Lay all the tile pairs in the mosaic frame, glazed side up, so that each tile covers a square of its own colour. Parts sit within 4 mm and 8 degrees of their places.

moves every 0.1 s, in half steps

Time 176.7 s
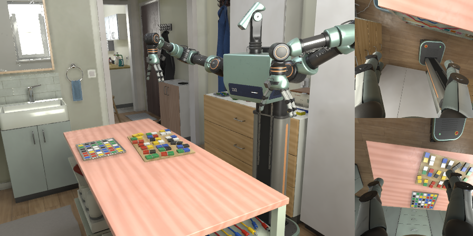C515 R465555705500600500561500421126t500425646i512574647m488574647e515525760 L601572549500600500439500580126t500575645i512426647m488426647e680499550

R502498500 L502498500
R502494500e502496500 L502494500
R504484502e498490500 L502484500e500488498
R504470502e498476500 L502472502e502476498
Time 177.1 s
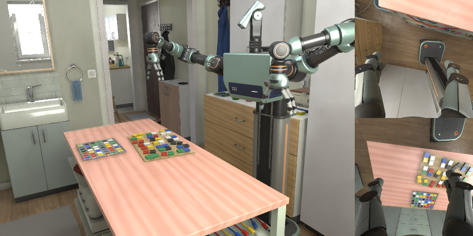C515 R465553705500600500561500421126t500425646i512574647m488574647e515524760 L601570549500600500439500580126t500575645i512426647m488426647e679497550

R502456502e506448500 L504458502e500458502
R502444500e512422501 L504446500e497442510
R504444500e510428499 L502446500e497442508
R504450500e504444500 L502452500e498450504
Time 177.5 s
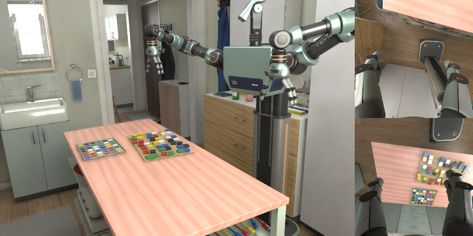C515 R465542706500600500561500421126t500425646i512574647m488574647e517511760 L601559549500600500439500580126t500575645i512426647m488426647e679487552

R502454500e500454500 L502454500e500456500
R500454500e502452500 L502452500e500454502
R502456500e500458500 L502456500e500456500
R504454502e500456500 L502454502e500454500
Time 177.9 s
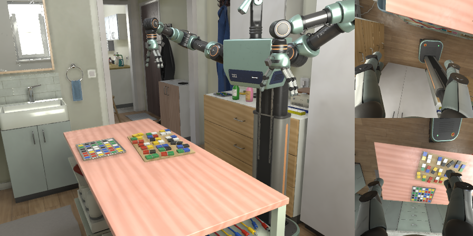C515 R465533705500600500561500421126t500425646i512574647m488574647e517501760 L601550549500600500439500580126t500575645i512426647m488426647e679477552

R504454502e500458500 L504456502e500458498
R502456500e500460500 L504458500e500460498
R502458500e498462500 L502458500e498460498
R502464500e492480499 L502464500e499466492
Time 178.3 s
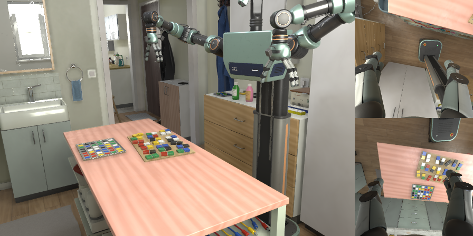C515 R465524705500600500561500421126t500425646i512574647m488574647e517492760 L601541549500600500439500580126t500575645i512426647m488426647e679468551

R502476500e486500499 L502476500e501478488
R502490500e494508500
Re500502500
R504498502
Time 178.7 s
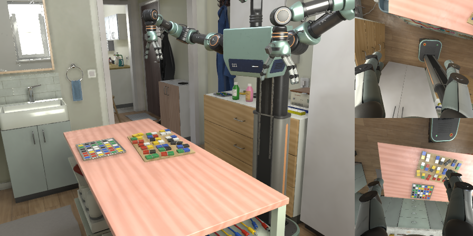C515 R465522705500600500561500421126t500425646i512574647m488574647e515492760 L601539549500600500439500580126t500575645i512426647m488426647e679466550

hold
hold
hold
R502500498
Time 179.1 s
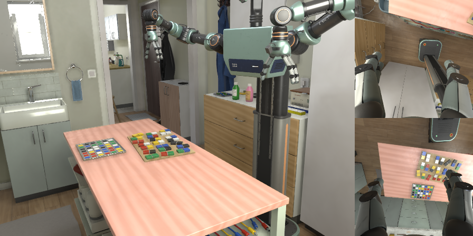C515 R465522705500600500561500421126t500425646i512574647m488574647e515493760 L601539549500600500439500580126t500575645i512426647m488426647e679466550

R499506492496500500500
R495514484492502501500
R492522473490502501500
R488528465488504501500 L502498502
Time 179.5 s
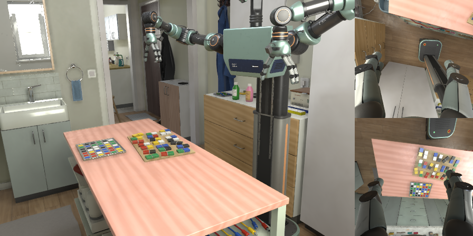C515 R463526701500600495560496420126t500425646i512574647m488574647e514494760 L601539549500600500439500580126t500575645i512426647m488426647e679466550

R487534459484506501500
R487542449478506501500
R484546443476506500500e490522495
R482552439474510498500e496510498
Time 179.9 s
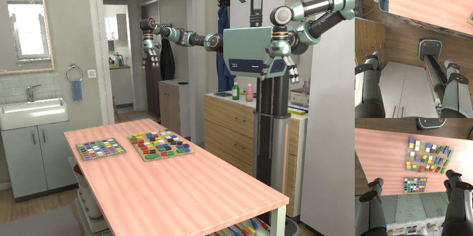C515 R459535690499598480556484419126t500425646i512574647m488574647e512498759 L601539549500600500439500580126t500575645i512426647m488426647e679466550

R484554435472512498500e494516498
R484556431468514498500e490530495
R484556431466518496500e494532496
R484558431464522496500e492534496
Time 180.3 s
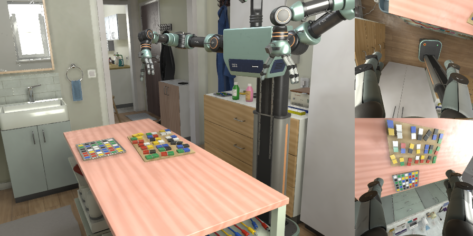C515 R456548674499591458546463419126t500425646i512574647m488574647e510502758 L601539549500600500439500580126t500575645i512426647m488426647e679466550

R486558433464524496500e494536496
R486556439462526494500e498536498
R486556443462528492500e502538500
R485556449462532492500e504540502 Le500502494
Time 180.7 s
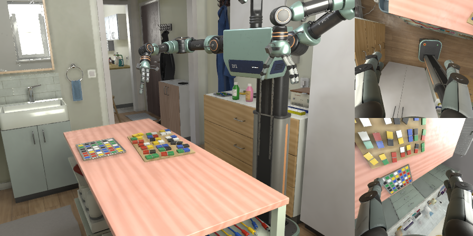C515 R452560661493577437528441425126t500425646i512574647m488574647e510510757 L601539549500600500440500580126t500575645i512426647m488426647e679465551

R487552459462534492500e506538502
R484550469462536492500e508536504
R483550481466538492500
R485548491469538490500
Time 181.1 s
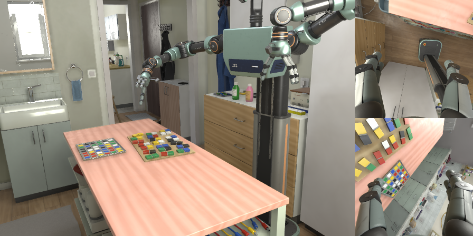C515 R448571655479560423505422438126t500425646i512574647m488574647e511517758 L601539549500600500439500580126t500575645i512426647m488426647e679466550

R484544501469540490500
R483544511470540492500
R487540521474538494500
R488540527476538494500
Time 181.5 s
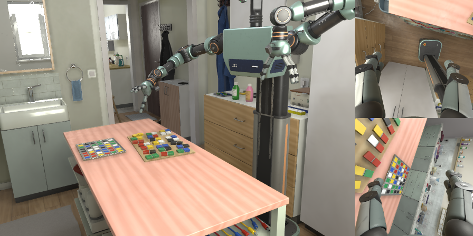C515 R444580657460546420485411457126t500425646i512574647m488574647e515524760 L601539549500600500439500580126t500575645i512426647m488426647e679466550

R490536533480536495500
R492532538482534495500
R493530540484532495500
R495528540486528497500
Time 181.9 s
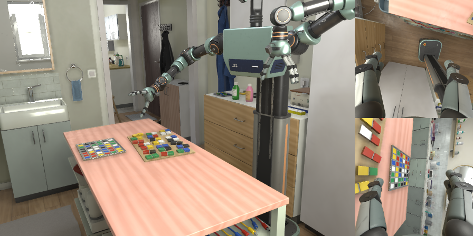C515 R442587665443538427473407474126t500425646i512574647m488574647e520528762 L601539549500600500439500580126t500575645i512426647m488426647e679466550

R498522538488524497500
R500516534492520499500
R502514530494518500500
R503510522496514500500
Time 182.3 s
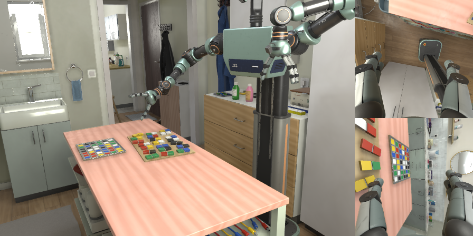C515 R441591672434534433469407483126t500425646i512574647m488574647e523530763 L601539549500600500439500580126t500575645i512426647m488426647e679466550

R501506514496508500500
R501502508
hold
hold
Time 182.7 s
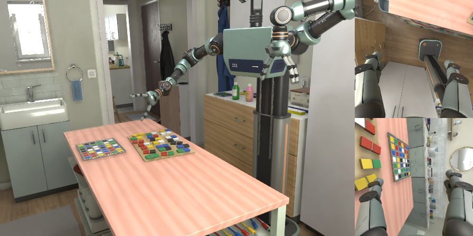C515 R441592673432533434468406485126t500425646i512574647m488574647e524530764 L601539549500600500439500580126t500575645i512426647m488426647e679465550

hold
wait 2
R504496500
R506494500
R504496500
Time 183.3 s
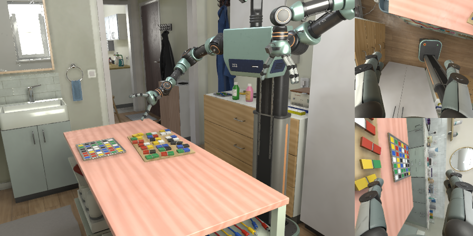C515 R441591673432533434468406485126t500425646i512574647m488574647e523529764 L601539549500600500439500580126t500575645i512426647m488426647e679466550

hold
hold
R502494502498502498500t500504500i500496500m500496500
R500492500494506496500t500512500i500488500m500488500
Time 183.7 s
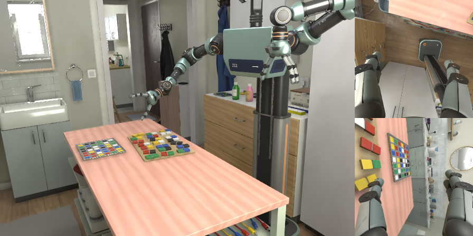C515 R441591673432533435467407486126t500427646i512571647m488571647e522528764 L601539549500600500439500580126t500575645i512426647m488426647e679466550

R496486498489514491500
R494482498481522485500t500510499i500489499m500489499
R494484504479528479500t500507499i500490499m500490499
R493494510479530477500t500506500i500489500m500489500
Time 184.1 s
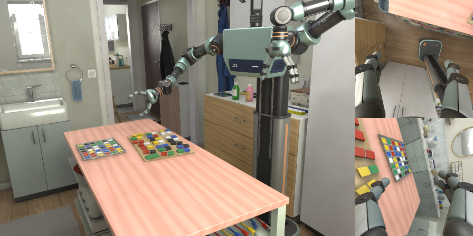C515 R439588673426534442455411505099t500440645i512556646m488556646e522528763 L601539549500600500439500580126t500575645i512426647m488426647e679466550

R493502516482532473500t500506500i500488500m500488500
R495510520484532471500t500506500i500487500m500487500
R498516524488532469500t500508500i500488500m500488500
R502524526490530469500t500508500i500488500m500488500
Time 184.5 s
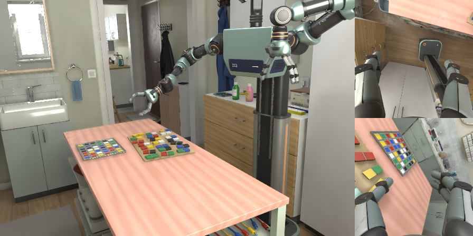C515 R438591677423545455441423525077t500448645i512542646m488542646e521528763 L601539549500600500439500580126t500575645i512426647m488426647e679466550

R506530528492530467500t500509500i500495500m500495500
R510534531494530466500t500509500i500495500m500495500
R514534533496528464500t500509500i500496500m500496500
R518538535496528464500t500509500
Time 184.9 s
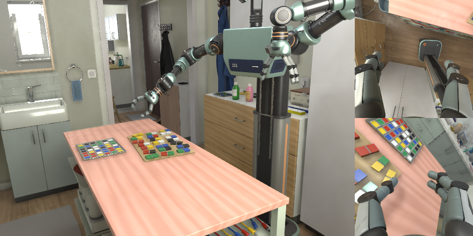C515 R440599684428562469431441542060t500459646i512536647m488536647e521529763 L601539549500600500439500580126t500575645i512426647m488426647e679466550

R522540535498528464500t500503500i500497500m500497500
R524538536498528462500t500511498i500489498m500489498
R526534538500528462500t500502500i500499500m500499500
R528534540500528462500t500511498i500493499m500493499
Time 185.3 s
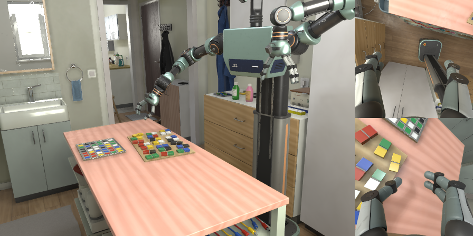C515 R445608692443580482428461557047t500466645i512530646m488530646e520529762 L601539549500600500439500580126t500575645i512426647m488426647e679466550

R530534540500528462500t500499501i500505501m500505501
R530528540500526464500
R531526542500528464500
R531522544500530464500i500502500m500502500
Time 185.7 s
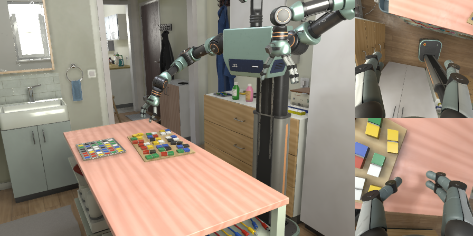C515 R451615701463592492433480571051t500466646i512534647m488534647e519529762 L601539549500600500439500580126t500575645i512426647m488426647e679466550

R531516542500530464500
R529512542502530466500
R527510544502530466500
R525506546502530466500
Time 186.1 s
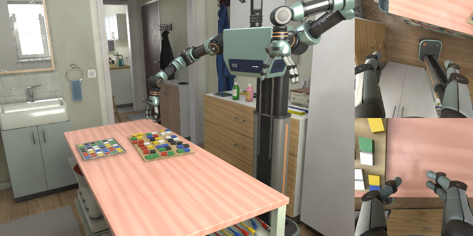C515 R457618710486599498447494584051t500466646i512534646m488534646e519528761 L601539549500600500439500580126t500575645i512426647m488426647e679466550

R521500541502528472500
R518500531501524478500
R511498521501516486500
R505498510500508494500
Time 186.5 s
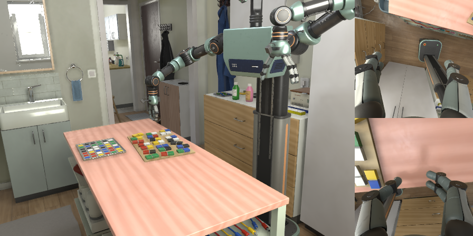C515 R460619715500600499459500591051t500466646i512534646m488534646e518529761 L601539549500600500439500580126t500575645i512426647m488426647e679466550

hold
hold
hold
B501499505
B504495518
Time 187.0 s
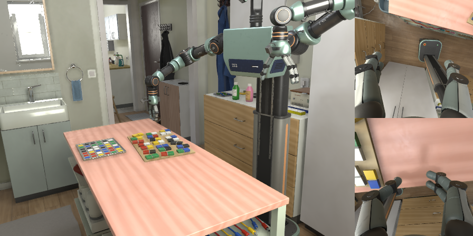C515 R460619715500600500459500591051t500466646i512534646m488534646e517529760 L602539549500600500439500579126t500575645i512426647m488426647e680466550

B509491536
B514487552
B516485562
B516484563
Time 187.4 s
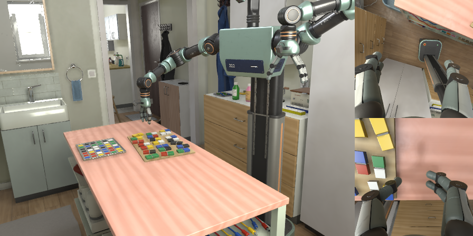C515 R448619695500600500447500585051t500466646i512534646m488534646e498529747 L610539550500600500429500570126t500575645i512426647m488426647e687466561

B514486556
B511489543
B506494526
hold
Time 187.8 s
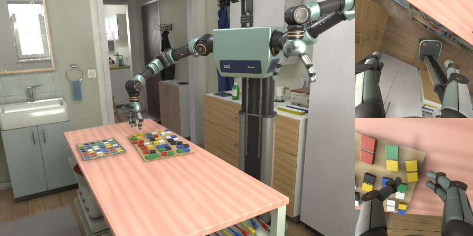C515 R437619673500600500437500578051t500465646i512534646m488534646e481529732 L617539550500600500421500561126t500575645i512426647m488426647e693466572

hold
hold
hold
hold
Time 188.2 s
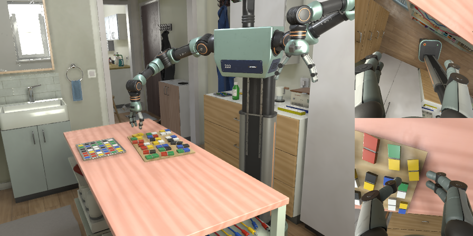C515 R438618673500600500437500577051t500465646i512534646m488534646e482529732 L619539551500600500420500561126t500575645i512426647m488426647e693466572

hold
R502502500
R504506502
R504514502
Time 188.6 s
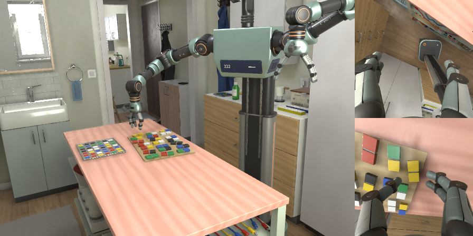C515 R438620673500600500437500577051t500465646i512534646m488534646e482530732 L618539550500600500420500561126t500575645i512426647m488426647e693466572

R502522500
R502526500
R502522502
R502514502
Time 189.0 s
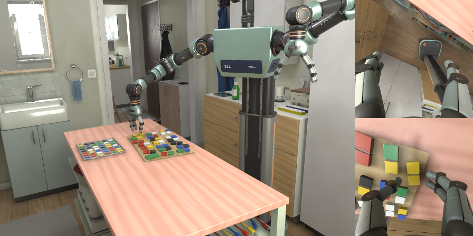C515 R438625673500600500437500577051t500465646i512534646m488534646e486539731 L618539551500600500421500561126t500575645i512426647m488426647e693466572

hold
hold
hold
R502510498t500505500i500495500m500495500
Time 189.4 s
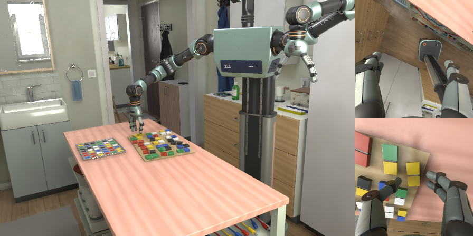C515 R438626673500600500437500577051t500465646i512534646m488534646e486540731 L618539551500600500420500561126t500575645i512426647m488426647e693466572

R500524498
R500526498t500505500i500495500m500495500
R500518500t500505500i500495500m500495500
Rt500505500i500495500m500495500
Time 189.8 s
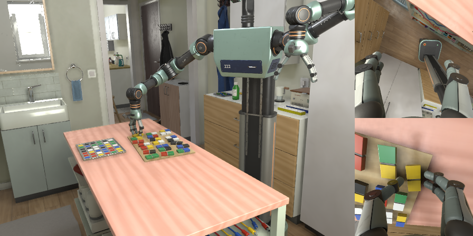C515 R438630673500600500437500577041t500471646i512529647m488529647e489547729 L618539551500600500420500561126t500575645i512426647m488426647e693466572

Rt500505500i500495500m500495500
Rt500505500i500495500m500495500
Rt500505500i500495500m500495500
Rt500505500i500495500m500495500
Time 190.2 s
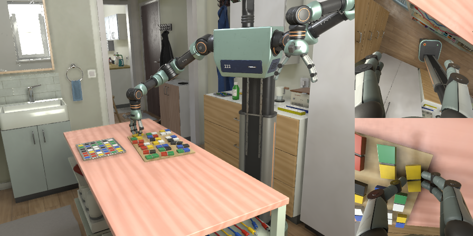C515 R438631673500600500437500577029t500477646i512523647m488523647e489547729 L618539551500600500420500561126t500575645i512426647m488426647e693466572

Rt500503500i500495500m500495500
Rt500503499i500499500m500499500
Rt500506498i500497499m500497499
R502492500t500510497i500495498m500495498
R502486500t500509497i500493498m500493498
